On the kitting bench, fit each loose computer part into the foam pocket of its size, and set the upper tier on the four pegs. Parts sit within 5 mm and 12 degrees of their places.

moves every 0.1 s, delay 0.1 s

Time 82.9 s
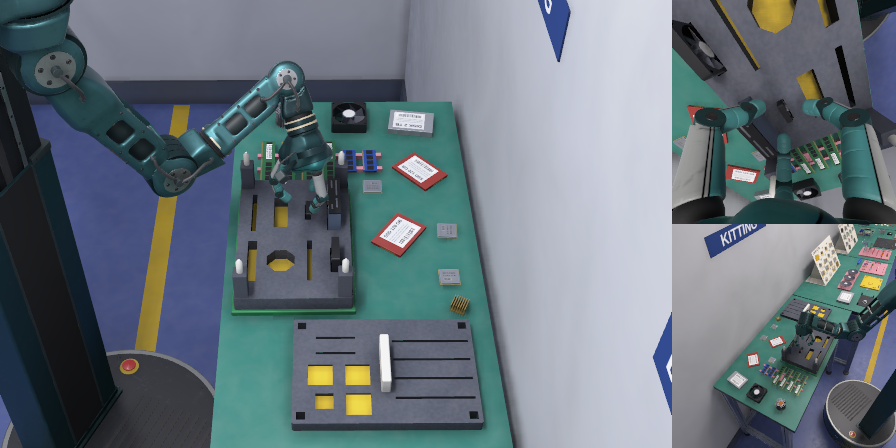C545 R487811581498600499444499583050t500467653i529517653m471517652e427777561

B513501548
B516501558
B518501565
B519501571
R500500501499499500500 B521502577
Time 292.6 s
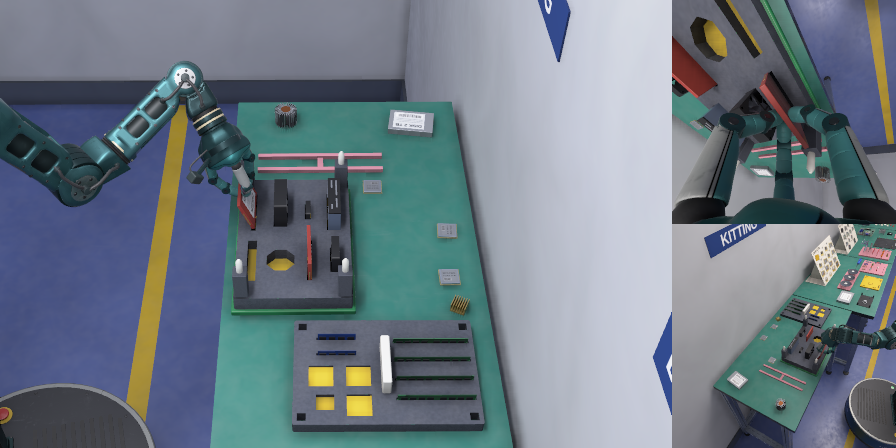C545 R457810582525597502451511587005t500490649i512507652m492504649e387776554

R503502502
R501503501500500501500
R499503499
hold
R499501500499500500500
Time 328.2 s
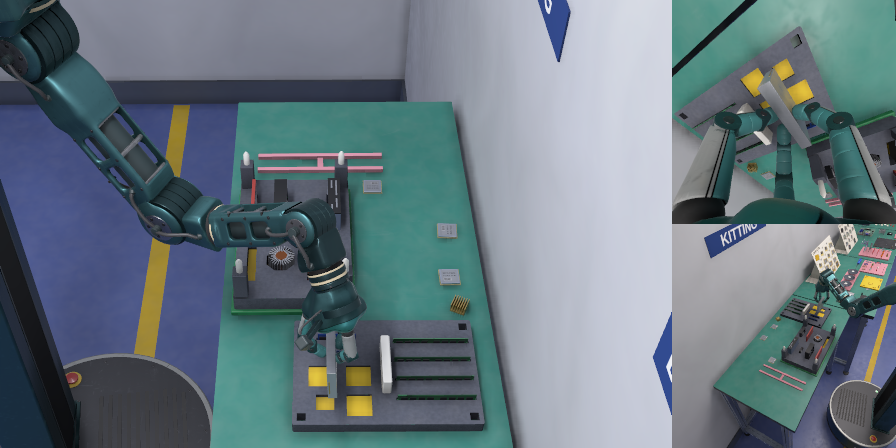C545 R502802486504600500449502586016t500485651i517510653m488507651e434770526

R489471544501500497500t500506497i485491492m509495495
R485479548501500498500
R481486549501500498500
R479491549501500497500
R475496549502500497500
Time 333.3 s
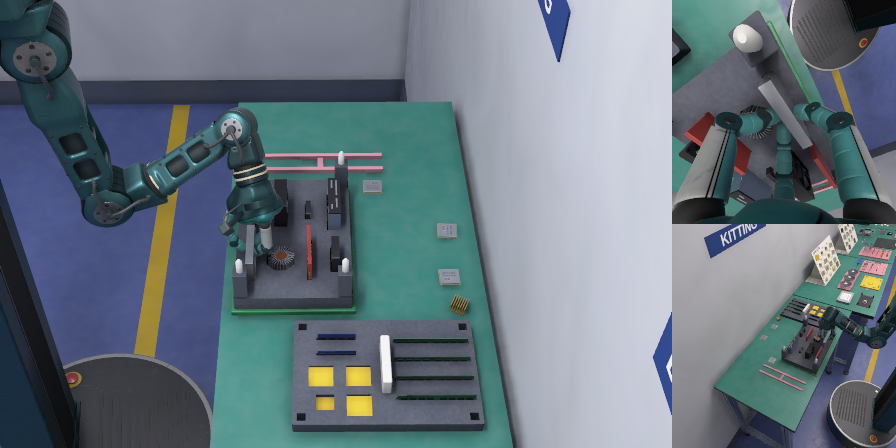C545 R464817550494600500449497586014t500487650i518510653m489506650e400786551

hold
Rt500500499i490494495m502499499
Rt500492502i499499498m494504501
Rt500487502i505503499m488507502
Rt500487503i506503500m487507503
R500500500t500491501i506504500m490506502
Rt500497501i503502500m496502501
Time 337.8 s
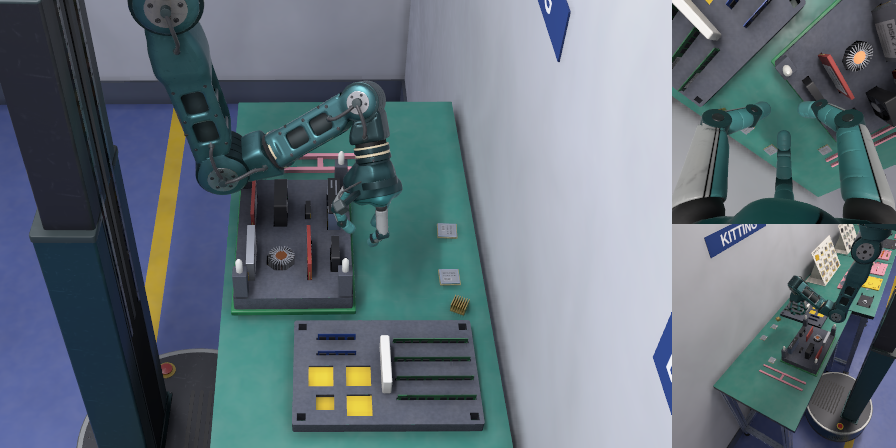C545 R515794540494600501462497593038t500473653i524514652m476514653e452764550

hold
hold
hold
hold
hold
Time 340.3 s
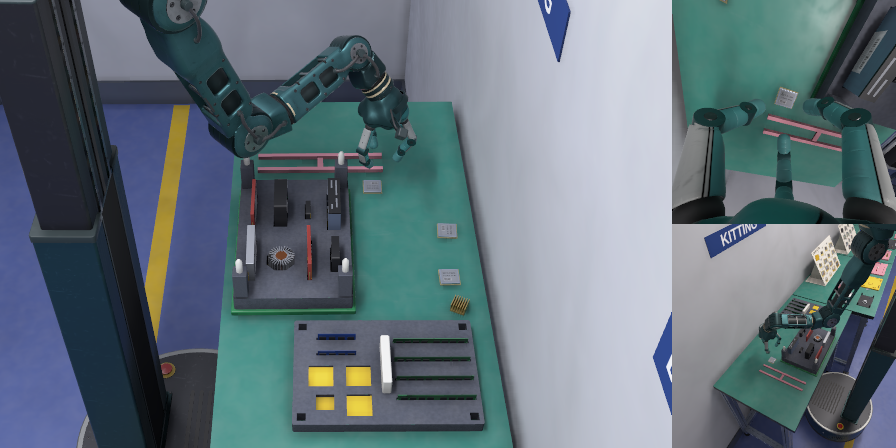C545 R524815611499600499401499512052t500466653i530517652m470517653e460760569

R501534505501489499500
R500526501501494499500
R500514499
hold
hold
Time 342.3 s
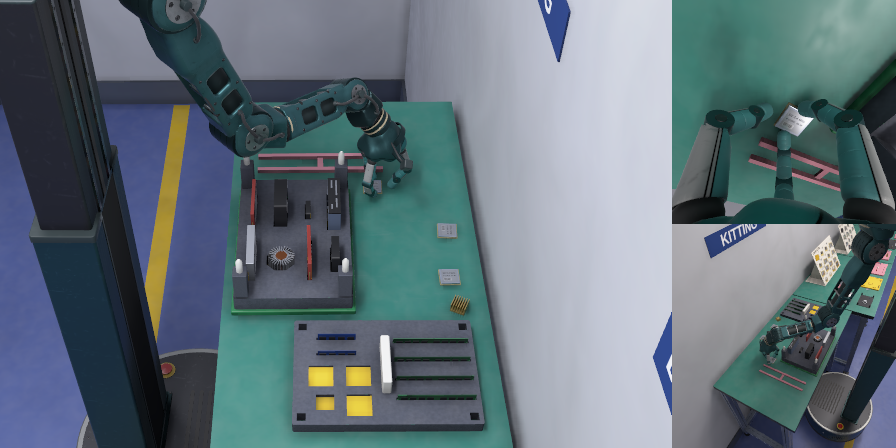C545 R525834612501600501400501499038t500475653i524514653m476514653e460760569

Rt500505498i494496497m507496497
Rm507496497
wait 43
R501500500
hold
R501499500
R500498500
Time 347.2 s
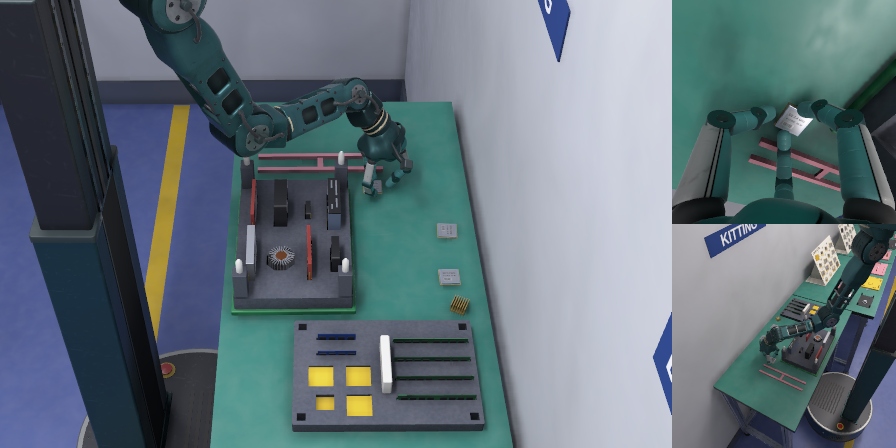C545 R525834613501600500400501499033t500480651i523514652m477513652e460760569

R500498500
R500498500
R500497500
R500497500
R500496500
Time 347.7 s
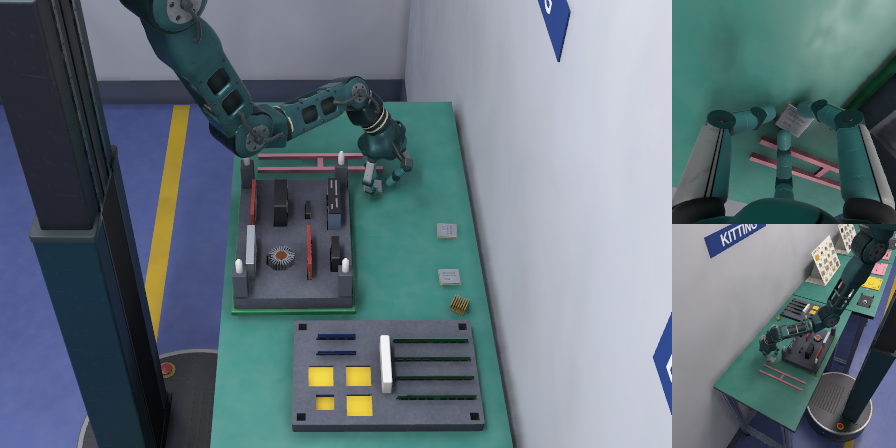C545 R525832613501600501400501499032t500480651i523513652m477513652e460760569

R500494500
R500489500
R499486500
R499491499
R500497499
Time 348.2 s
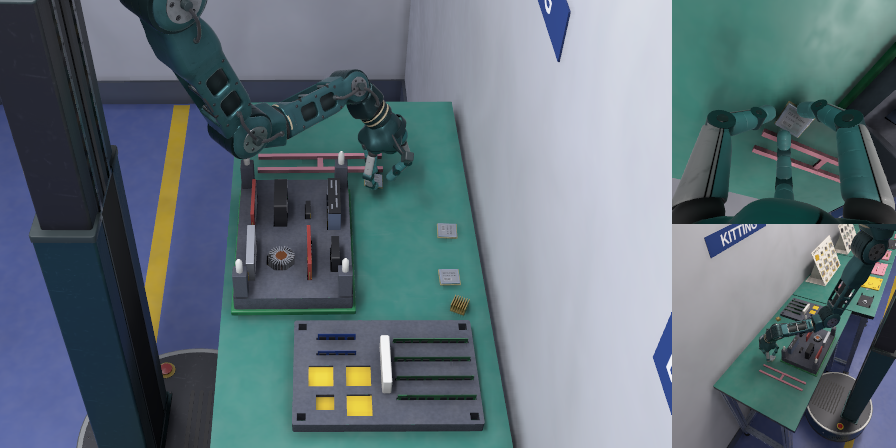C545 R525828613501600501400501499032t500480651i523513652m477513652e459761568

hold
hold
hold
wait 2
R499477498499505500500
R498456493498510500500
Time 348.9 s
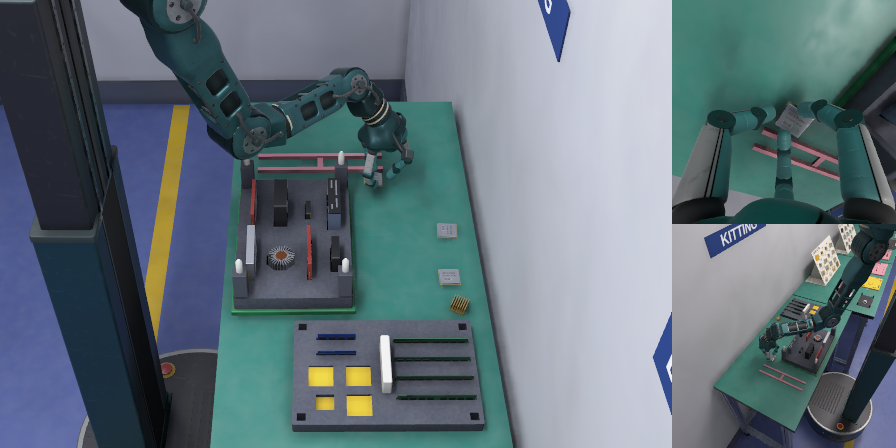C545 R525827612500600500400500500032t500480651i523513652m477513652e459761568

R496450485498513500500t500501500i493496498m507496498
R493455475498514501500
R491462465498515501500t500502499m508496497
R490470457497515500500t500502500i491495497m509495497
R489478452497515500500
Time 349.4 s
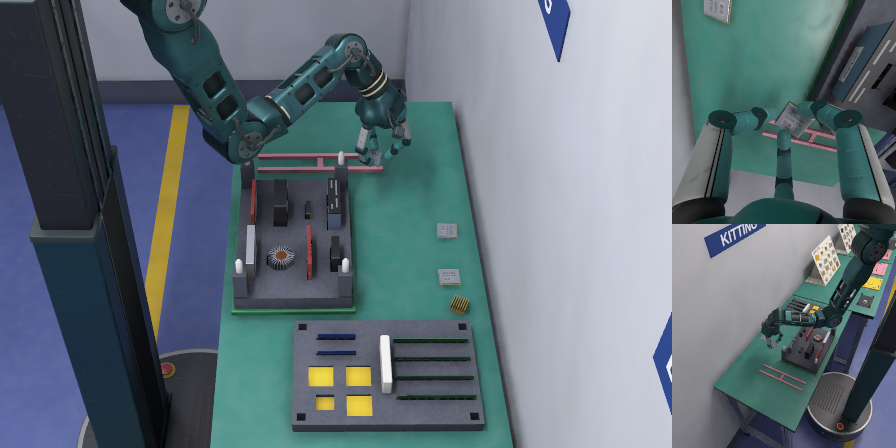C545 R522803600501600497403501525031t500481650i523513652m478513652e455762563

R488485449497516500500t500501500
R487491448497516500500
R487494447497515500500
R488497447497515500500
R488499447497516499500
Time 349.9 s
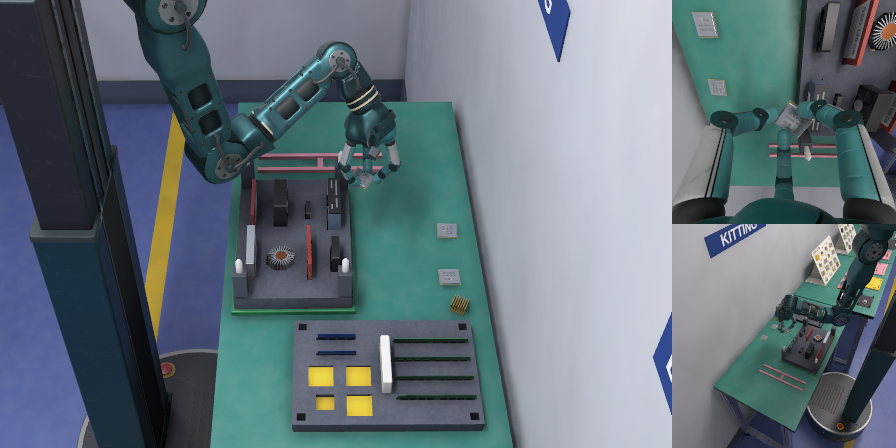C545 R516796572500600493414504551030t500483650i523513653m478513653e447765554

R488500447497515499500
R487500448497515499500
R487500448497515499500
R488500448497515498500
R488500448497515498500
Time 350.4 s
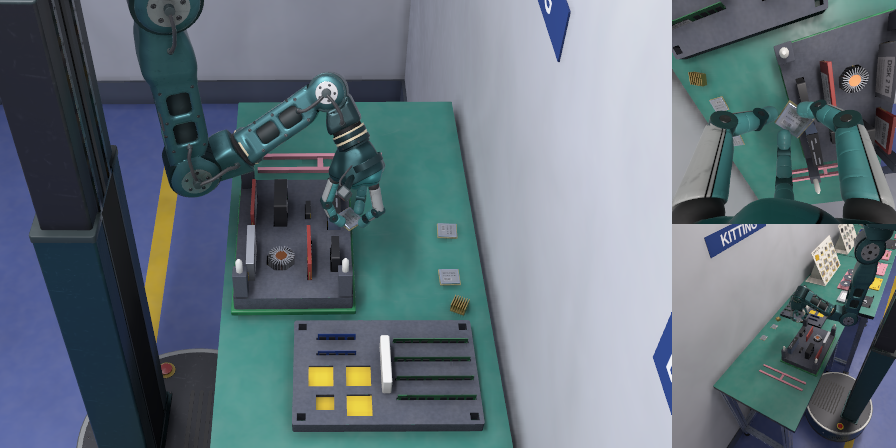C545 R509796544500599489432508573030t500483650i523513653m478513653e437766548

R488500448497515498500
R488501448496515498500
R488503447496515498500
R489506448497515498500
R489509449497515498500
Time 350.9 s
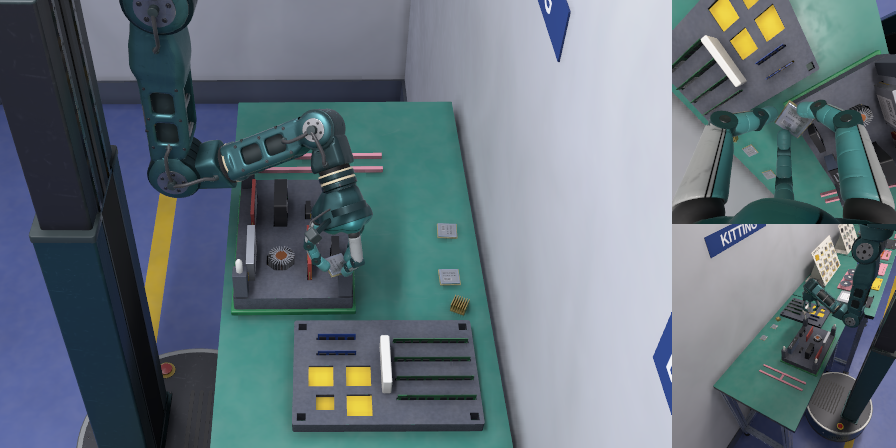C545 R503797515500599485456514589030t500483650i523513653m478513653e434766549

R489515450497515498500
R490522453496515498500
R491530459496515497500
R493537466497514497500
R495541477497513497500
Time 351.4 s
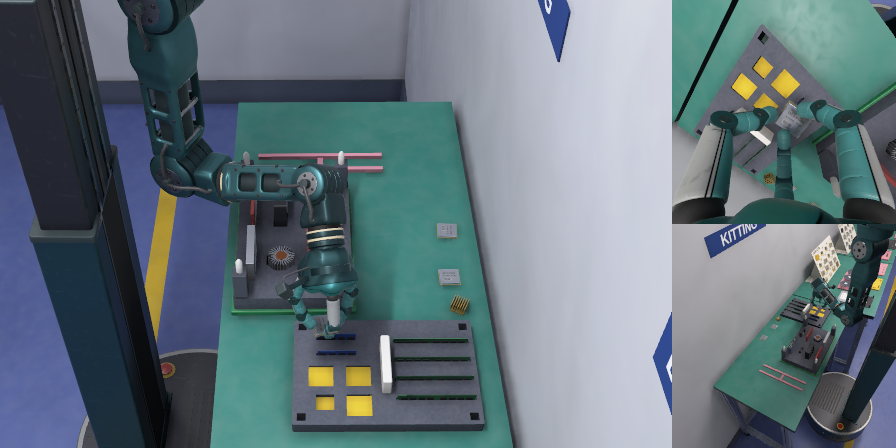C545 R497809490500598481483518597030t500483650i523513653m478513653e437766549

R498540486497512497500
R500533494498508498500
R500523498
R500511500499501500500
R500503500
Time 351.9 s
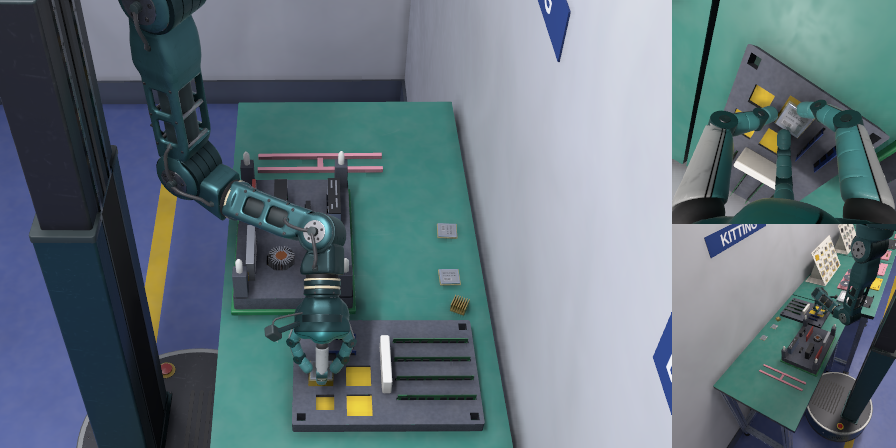C545 R496826485499598479498521598030t500483650i523513653m478513653e439766547

hold
hold
R500501501499500499500
R500503501498499497500
R500504501498499497500
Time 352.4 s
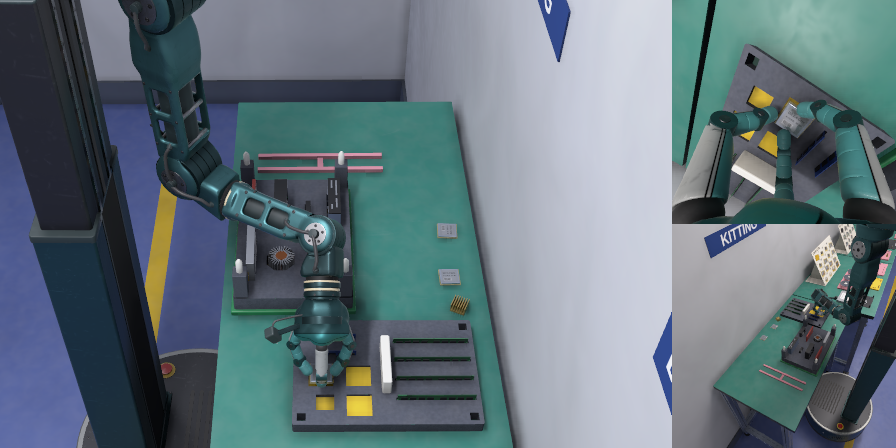C545 R496827485501597477498523597030t500483650i523513653m478513653e438766548

R499504500
R499504500499500500500
R500504500
R500504500
hold
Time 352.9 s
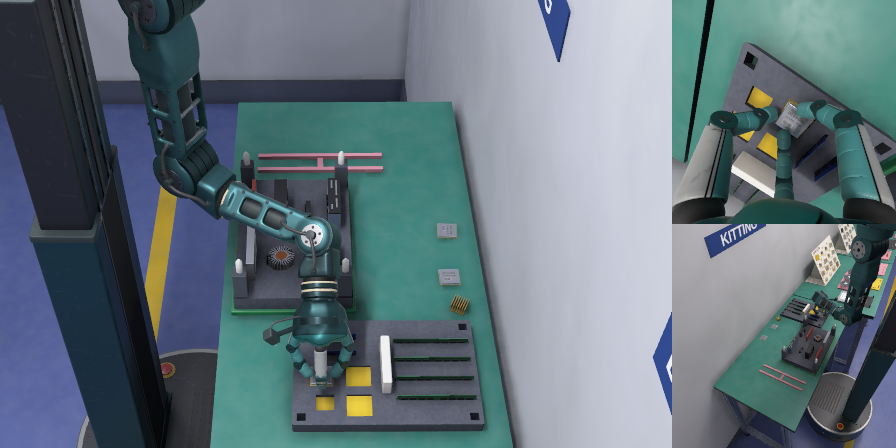C545 R496828485503597475498525597030t500483650i523513652m478513652e438766548

hold
hold
hold
hold
hold
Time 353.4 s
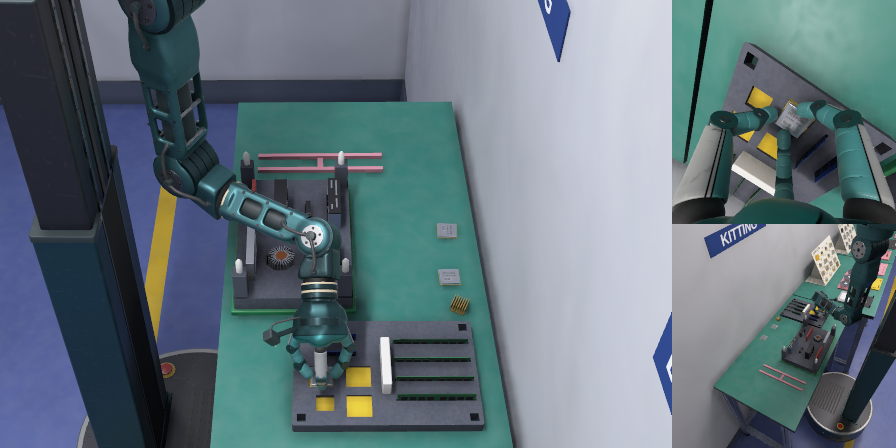C545 R496828485503597475498525597030t500483650i523513652m478513652e438766548

hold
Rt500498500i494496497m506496497
Rt500491502i500500499m500500499
Rt500484502i506504500m493504500
Rt500484502i508505501m491505501
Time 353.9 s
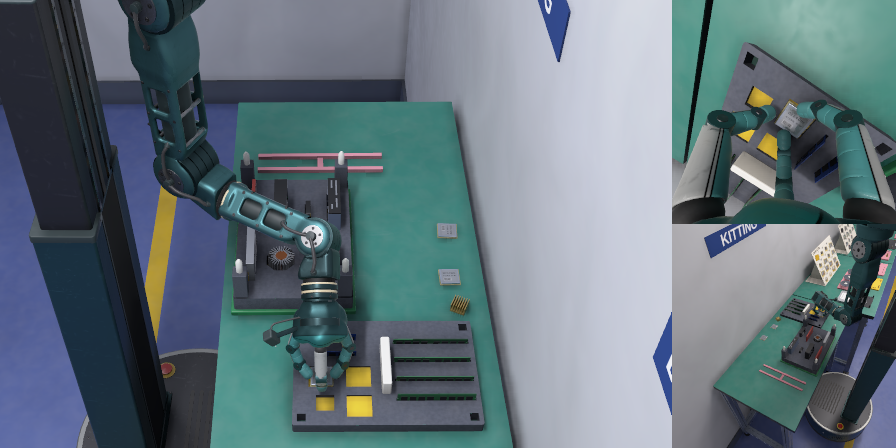C545 R496828485503597475498525597036t500474652i523513652m477513652e438766548

Ri509505501m490506501
Rt500496500i510506501m489506501
Ri510506501m491505501
Ri510506502m492505502
R499501501
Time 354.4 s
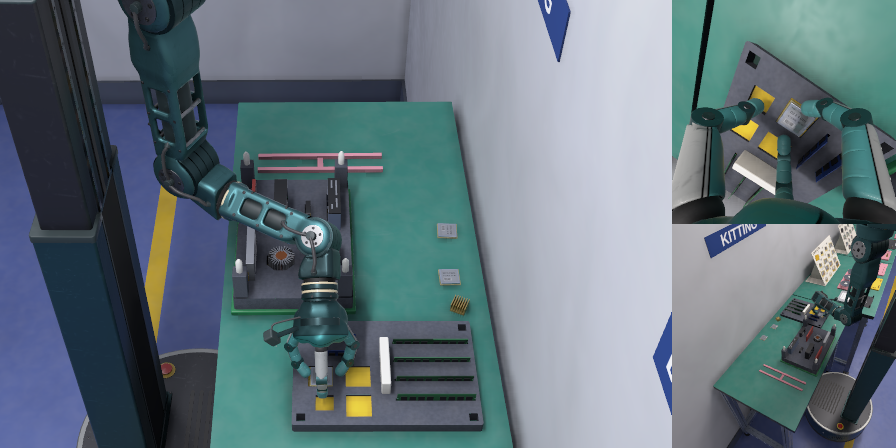C545 R496828485503597475499525597053t500464652i528516651m469518652e438766548

R499498501m494504501
R502486503501498501500t500505500i499499501m503498500
R507469506502495502500m505497499
R518465513503491502500t500505500i495497500m509495500
R531474522504489503500i495497500m504498500
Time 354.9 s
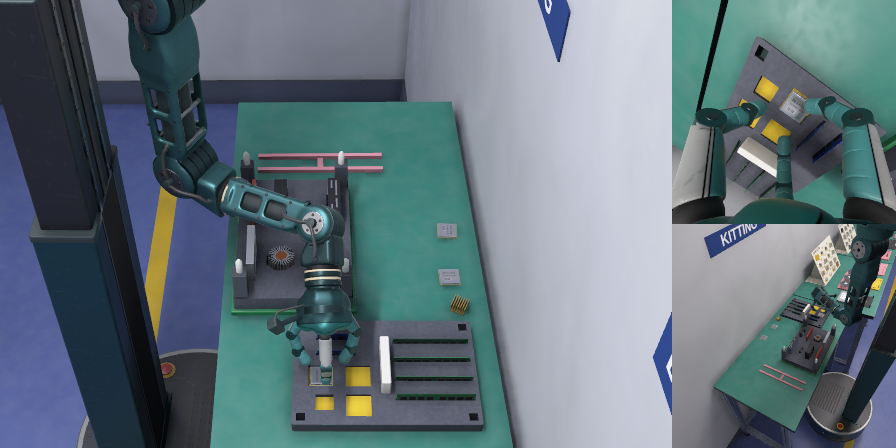C545 R500818488503597478491522597050t500469652i530517653m470517652e438766548

R539486527504488503500i496498500m504498500
R543494529504488503500t500503499i496498499m503498499
R543499530504488503500t500506498i493496497m507496497
R543500530505488502500t500499500i499500500m501499500
R542499530505488501500
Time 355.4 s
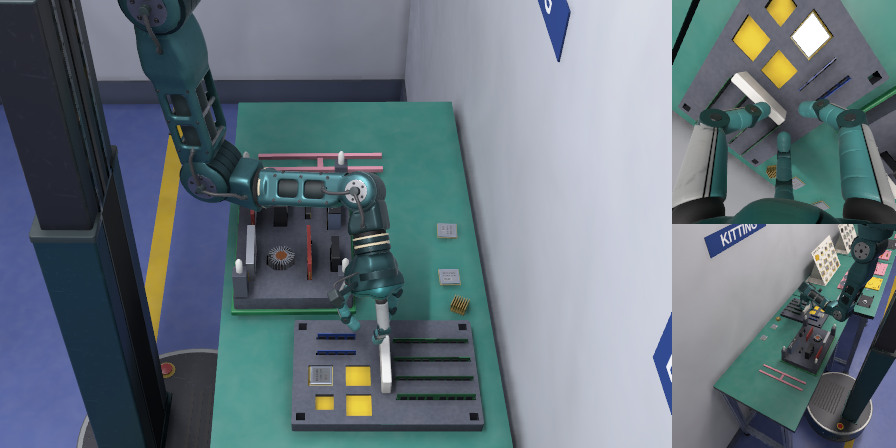C545 R522814504501599485468514594037t500474651i523513651m477514651e452764545

R542499530505488501500
R542500530505488502500t500499501
R543500530505488501500
R543501530504488501500
R543502530504488501500
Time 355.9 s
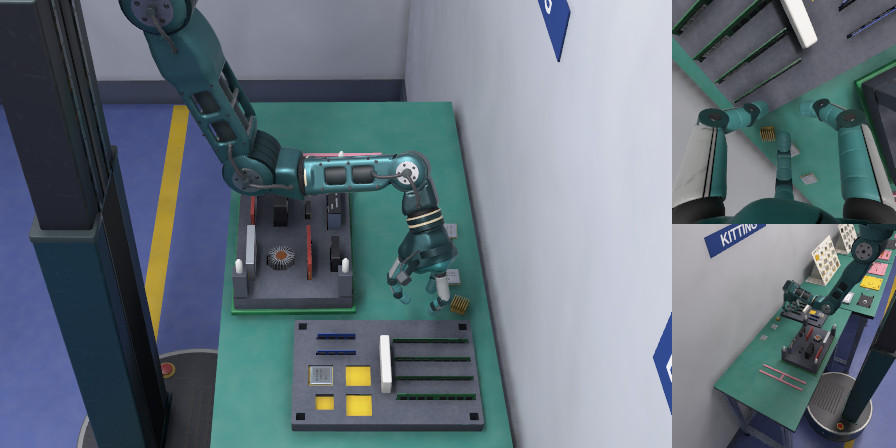C545 R545814521500600493448506585043t500470653i525515652m475515652e470759545

R539510528505488500500
R532521523505488500500
R521526516504491500500
R510525507502495499500
R503518501
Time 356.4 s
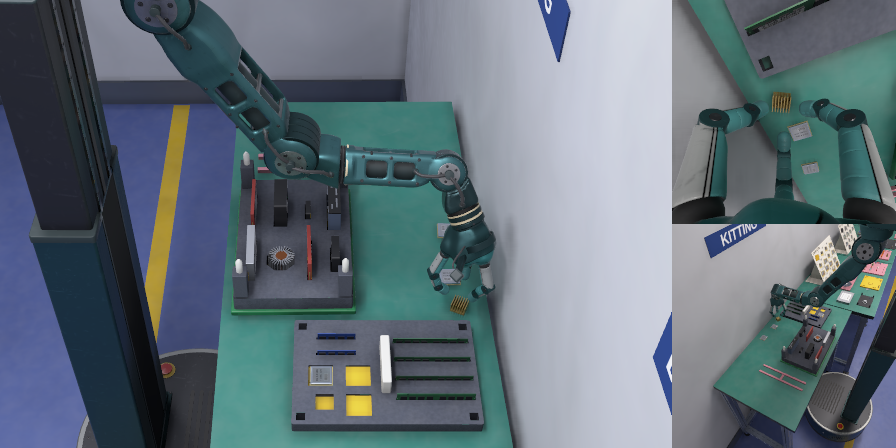C545 R560824531499600500433500574043t500470653i525515652m475515652e484752547

R500508499500499499500
hold
R499500500
hold
R501499502500504500500
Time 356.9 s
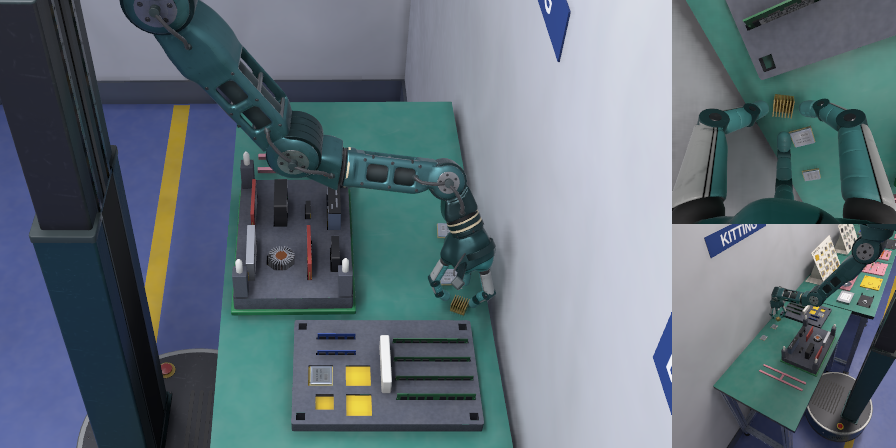C545 R560826531500600500433500574043t500470653i525515652m475515652e484752547

R504499506500511499500
R505499507500511499500
hold
hold
hold
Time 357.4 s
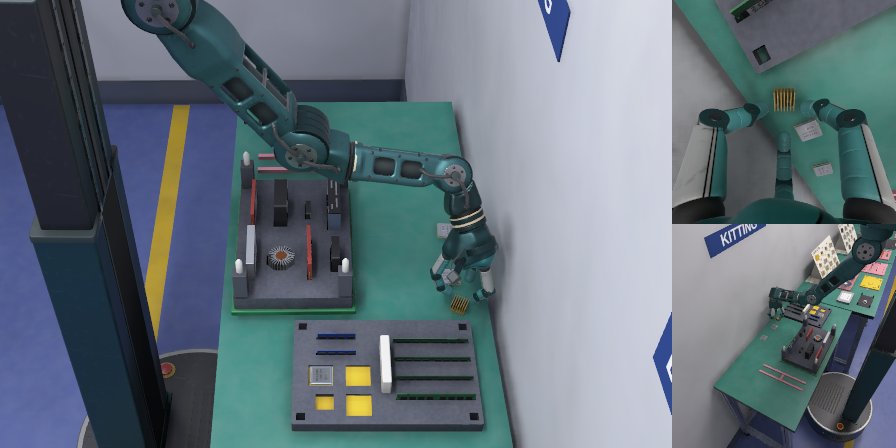C545 R561826534501600500442501581043t500470653i525515652m475515652e487750548

R499504499
R499509499500500501500
R500512500
R501512500
R500509500
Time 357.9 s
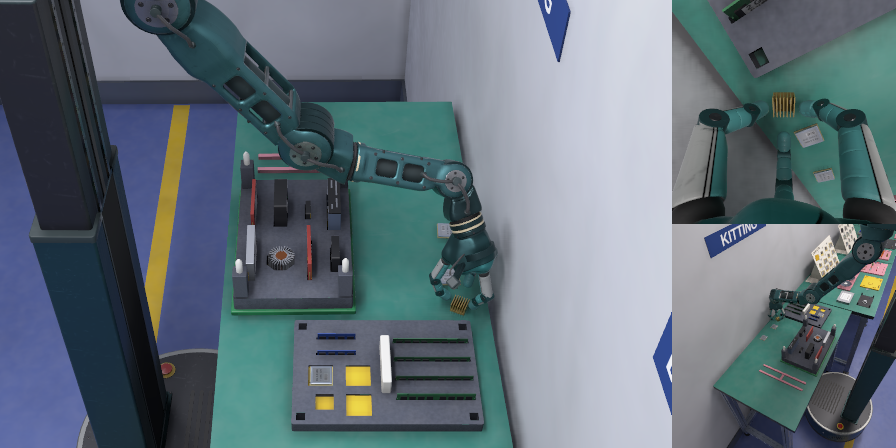C545 R561831533500600500442500581043t500470653i525515652m475515652e490748548

R500505500
hold
hold
hold
R500501500t500506500i495497500m504498500
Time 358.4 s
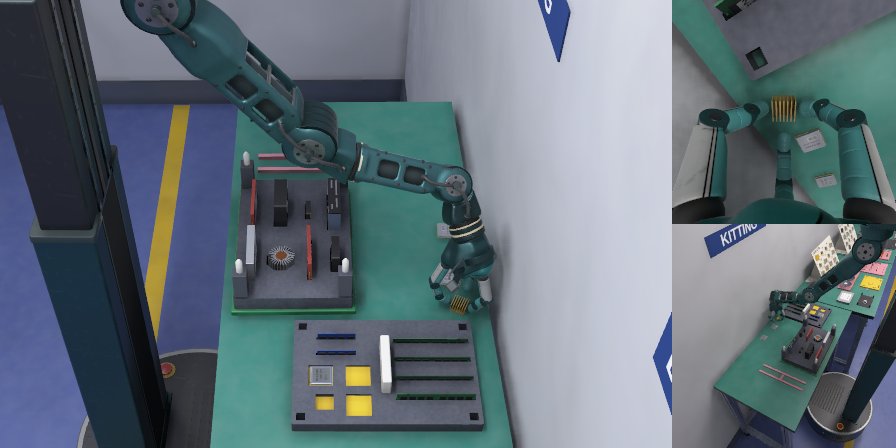C545 R561832533500600500442500581043t500470653i525515652m475515652e490747548

Rt500512500i491495500m509495500
R500500500t500512500i490494500m510494500
Rt500502499i498499499m502499499
Rt500504497i493496496m504498497
Rt500508495i487493493m507496495
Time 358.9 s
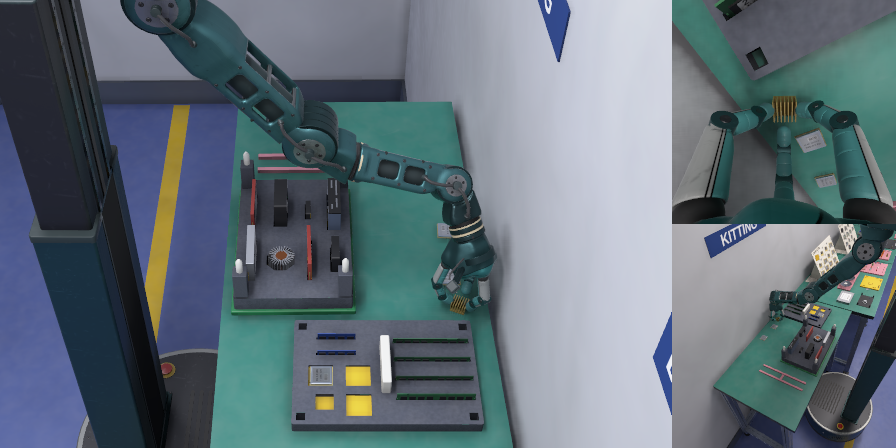C545 R561832533500600500442500581029t500477653i521512653m482510651e491747548

R500498500t500510495i487492493m509495495
R500495500t500512495i486492493m508495496
R500491500i486492494
R500486500m502499500
R500482500
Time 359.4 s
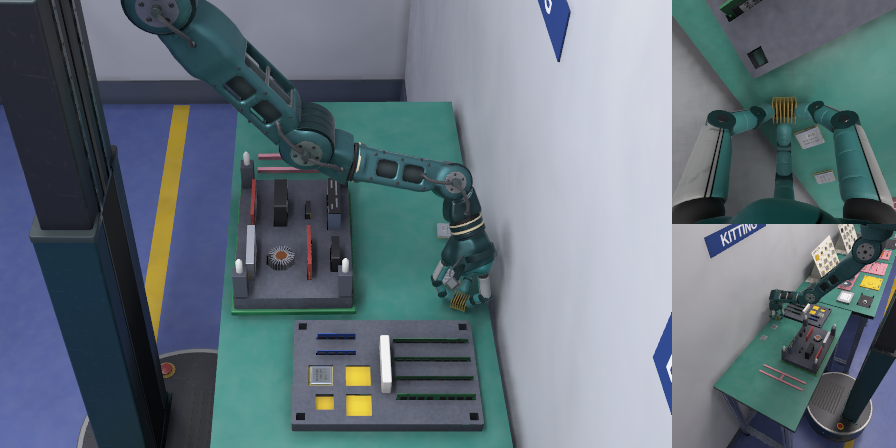C545 R561828533500600500442500581021t500478652i520512652m491505647e488749548

R500482500
R500486500
R500493500
hold
hold
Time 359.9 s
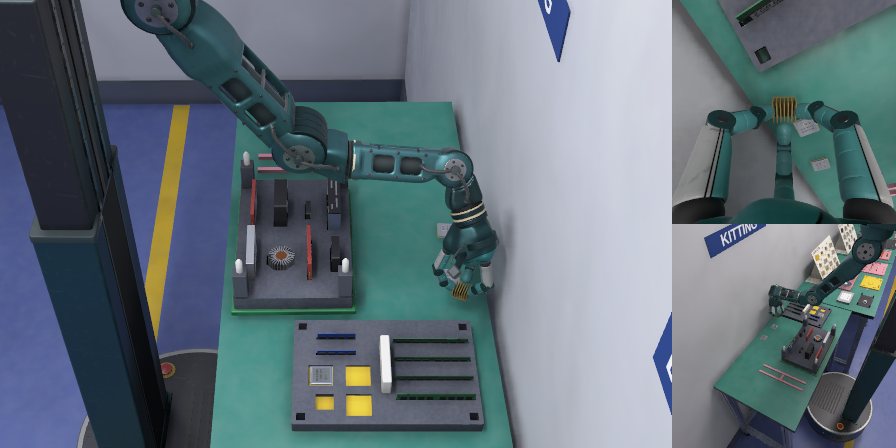C545 R561823533500600500442500581021t500478652i520512652m491505647e486750548

R495482495500504500500
R489466489500510500500
R479469480500514500500
R470481472500516500500
R465491466500518500500
